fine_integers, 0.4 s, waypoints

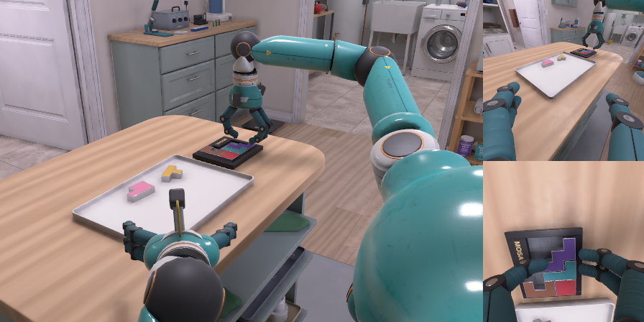R 439 -545 36, -1 1 -100, -95 32 2, 41, tips 0 -30 130, 12 28 131, -12 28 131. L 419 -36 96, 36 -87 -34, -93 -38 -2, 126, tips 0 75 145, 12 -74 147, -12 -74 147. Base. Camera 216 456 461, 20 -88 -43, -97 -23 1
43949,-54548,3598,18294,-25522,-293,4071,0,-2956,12960,1152,2825,13094,-1151,2827,13099,41927,-3597,9649,17796,-12153,12716,12610,0,7514,14544,1151,-7410,14652,-1151,-7410,14652,0,0,0

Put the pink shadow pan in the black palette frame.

52091,-41015,5469,17618,-25984,-99,4102,0,-2977,12963,1151,2817,13083,-1152,2819,13088,41943,-3588,9643,17796,-12151,12714,12610,0,7516,14543,1152,-7410,14652,-1151,-7410,14652,-5,1,0
